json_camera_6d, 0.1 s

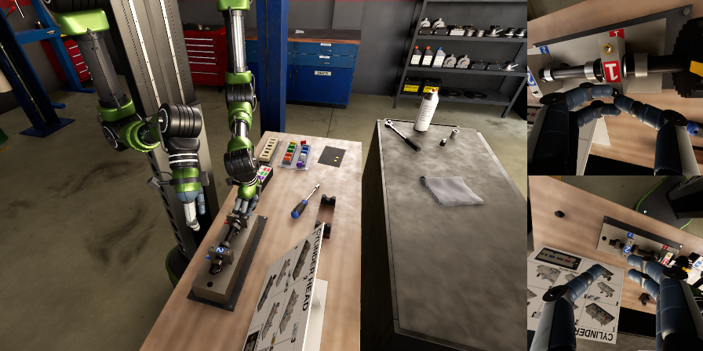R -166 103 667, 3 78 62, -14 -61 78, 35, tips 0 -27 146, 12 25 147, -12 25 147. L -59 140 924, -11 90 42, 49 -32 81, 0, tips 0 7 128, 12 -12 132, -12 1 126. Base. Camera 1599, -2 -79 -62
{"right": {"position": [-0.166, 0.103, 0.667], "rotation": [-0.990, 0.104, -0.090, -0.135, -0.612, 0.780], "gripper": 0.035, "thumb": [0.000, -0.027, 0.146], "index": [0.012, 0.025, 0.147], "middle": [-0.012, 0.025, 0.147]}, "left": {"position": [-0.059, 0.140, 0.924], "rotation": [-0.865, -0.299, 0.403, 0.488, -0.319, 0.812], "gripper": 0.000, "thumb": [0.000, 0.007, 0.128], "index": [0.012, -0.012, 0.132], "middle": [-0.012, 0.001, 0.126]}, "base": [0.000, 0.000, 0.000]}

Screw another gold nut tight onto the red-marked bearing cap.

{"right": {"position": [-0.166, 0.103, 0.667], "rotation": [-0.990, 0.105, -0.090, -0.135, -0.612, 0.779], "gripper": 0.035, "thumb": [0.000, -0.027, 0.146], "index": [0.012, 0.025, 0.147], "middle": [-0.012, 0.025, 0.147]}, "left": {"position": [-0.063, 0.142, 0.921], "rotation": [-0.413, -0.556, 0.721, 0.885, -0.059, 0.462], "gripper": 0.000, "thumb": [0.000, -0.010, 0.116], "index": [0.012, 0.009, 0.118], "middle": [-0.012, 0.006, 0.122]}, "base": [0.000, 0.000, -0.001]}
